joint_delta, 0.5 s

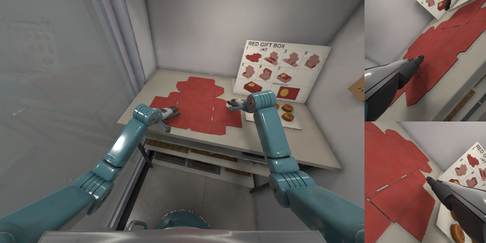R joints 37 16 -10 96 8 -85 19, 596 -277 826, 0 0 -100, 99 -17 0, 29, tips 55 104 75, 27 143 97, 4 153 103. L joints 36 8 -30 95 13 -72 11, 571 72 793, 8 -3 -100, -92 37 -9, 29, tips 55 -104 75, 27 -143 97, 4 -153 103. Torso joints 254. Base. Head 0 50. Camera 166 0 1304, 64 0 -77, 0 -100 0

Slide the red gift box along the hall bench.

R500500500500500500500501t500500500i500500500m500500500 L511531459485517532537501i500500500m500501501 B500500500
